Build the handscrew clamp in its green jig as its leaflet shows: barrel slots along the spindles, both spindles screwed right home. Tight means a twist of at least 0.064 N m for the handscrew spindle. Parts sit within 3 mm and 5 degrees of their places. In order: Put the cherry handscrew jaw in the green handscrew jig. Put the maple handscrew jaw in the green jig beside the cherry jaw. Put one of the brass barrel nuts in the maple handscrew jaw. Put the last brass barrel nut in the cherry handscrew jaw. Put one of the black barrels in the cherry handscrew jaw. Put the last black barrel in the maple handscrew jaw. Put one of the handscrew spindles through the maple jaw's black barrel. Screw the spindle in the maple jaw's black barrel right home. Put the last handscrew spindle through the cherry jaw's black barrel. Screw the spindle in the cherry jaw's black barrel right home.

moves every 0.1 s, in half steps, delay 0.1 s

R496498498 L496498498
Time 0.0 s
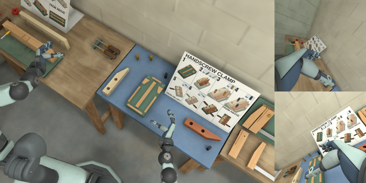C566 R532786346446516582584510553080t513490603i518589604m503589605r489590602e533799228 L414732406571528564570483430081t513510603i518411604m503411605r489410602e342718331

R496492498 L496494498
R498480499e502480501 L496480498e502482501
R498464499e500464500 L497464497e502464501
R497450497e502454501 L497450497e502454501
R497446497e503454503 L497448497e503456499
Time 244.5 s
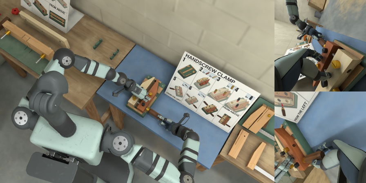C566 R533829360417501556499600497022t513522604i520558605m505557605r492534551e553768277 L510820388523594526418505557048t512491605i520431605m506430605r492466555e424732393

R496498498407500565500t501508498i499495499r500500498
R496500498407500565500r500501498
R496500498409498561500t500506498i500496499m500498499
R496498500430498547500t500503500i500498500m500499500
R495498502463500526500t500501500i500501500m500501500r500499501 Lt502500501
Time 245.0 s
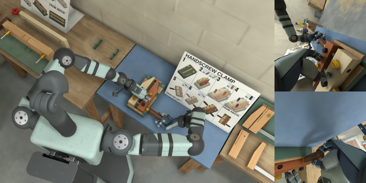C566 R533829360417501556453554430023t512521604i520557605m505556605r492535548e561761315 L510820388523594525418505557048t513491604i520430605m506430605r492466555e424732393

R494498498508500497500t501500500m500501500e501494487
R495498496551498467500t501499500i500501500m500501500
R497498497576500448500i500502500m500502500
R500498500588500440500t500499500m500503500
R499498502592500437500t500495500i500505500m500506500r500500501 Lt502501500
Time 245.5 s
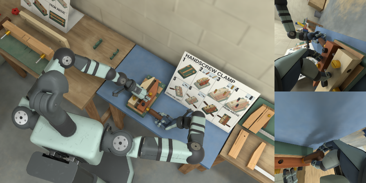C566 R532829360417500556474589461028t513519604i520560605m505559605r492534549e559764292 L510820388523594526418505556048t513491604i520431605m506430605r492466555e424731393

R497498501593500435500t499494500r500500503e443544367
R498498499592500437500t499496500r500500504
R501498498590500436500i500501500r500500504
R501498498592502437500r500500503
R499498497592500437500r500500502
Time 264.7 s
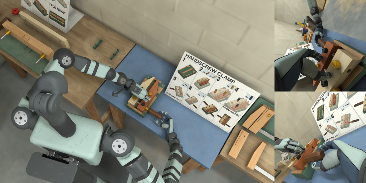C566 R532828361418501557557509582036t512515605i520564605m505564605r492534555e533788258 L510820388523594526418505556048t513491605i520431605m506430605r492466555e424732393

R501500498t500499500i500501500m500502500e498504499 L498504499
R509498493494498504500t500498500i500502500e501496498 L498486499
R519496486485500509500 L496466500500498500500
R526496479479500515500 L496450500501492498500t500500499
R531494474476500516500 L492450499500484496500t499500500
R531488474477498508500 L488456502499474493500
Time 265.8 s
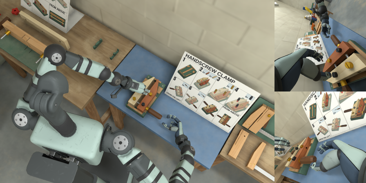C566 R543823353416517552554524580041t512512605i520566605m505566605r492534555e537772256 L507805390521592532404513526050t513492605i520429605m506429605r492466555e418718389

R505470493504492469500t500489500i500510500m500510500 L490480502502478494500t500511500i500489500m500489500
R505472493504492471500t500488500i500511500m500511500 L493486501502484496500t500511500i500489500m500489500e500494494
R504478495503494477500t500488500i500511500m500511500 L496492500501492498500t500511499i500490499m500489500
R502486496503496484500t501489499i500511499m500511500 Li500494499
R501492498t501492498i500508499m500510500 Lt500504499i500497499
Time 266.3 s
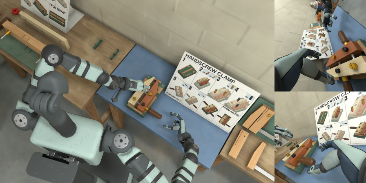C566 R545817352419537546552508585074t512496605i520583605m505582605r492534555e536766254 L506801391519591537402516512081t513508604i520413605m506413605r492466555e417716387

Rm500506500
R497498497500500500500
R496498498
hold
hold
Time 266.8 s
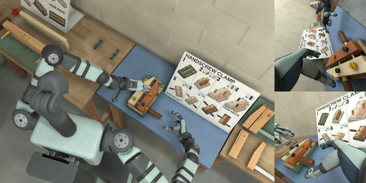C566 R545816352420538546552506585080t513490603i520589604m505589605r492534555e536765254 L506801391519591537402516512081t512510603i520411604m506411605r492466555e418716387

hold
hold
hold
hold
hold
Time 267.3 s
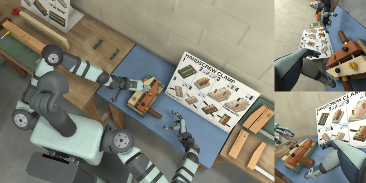C566 R545816352420538546552506585080t513490603i520589604m505589605r492534555e536765254 L506801391519591537402516512081t512510603i520411604m506411605r492466555e418716387

hold
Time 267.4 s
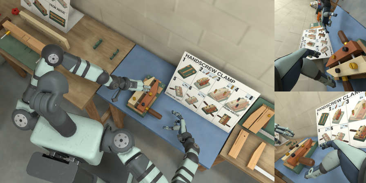C566 R545816352420538546552506585080t513490603i520589604m505589605r492534555e536765254 L506801391519591537402516512081t512510603i520411604m506411605r492466555e418716387

hold
hold
hold
hold
hold
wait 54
done
